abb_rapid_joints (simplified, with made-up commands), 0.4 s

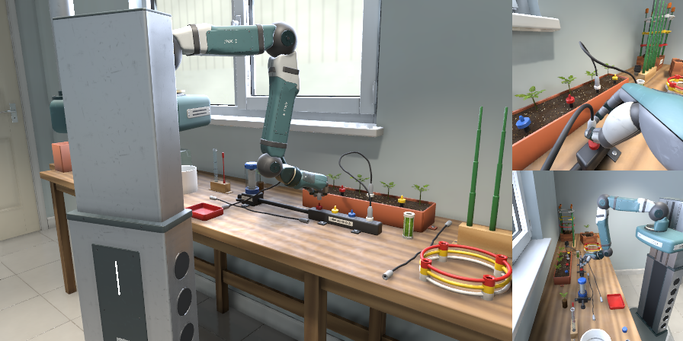R joints 44 77 115 -72 54, 444 -320 93, 71 0 -71, 9 -99 10, 3, tips 15 34 124, 16 57 126, 6 45 63. Torso joints 793. Base. Camera -791 -603 459, 90 37 -22, 37 -93 -2
MoveAbsJ [44.0,77.5,114.7,-71.9,54.4], v10, fine, tool0;
g_MoveTo 2.6;
Set_thumb [15.5,33.6,124.0];
Set_index [15.9,57.5,125.6];
Set_middle [6.4,44.9,62.8];
Set_torso [792.7];
Set_base [0.0,0.0,0.0];

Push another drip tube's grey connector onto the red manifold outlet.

MoveAbsJ [44.1,74.8,114.1,-62.0,48.4], v100, fine, tool0;
g_MoveTo 0.0;
Set_thumb [16.5,44.6,121.1];
Set_index [16.9,48.5,122.6];
Set_middle [6.4,44.7,62.5];
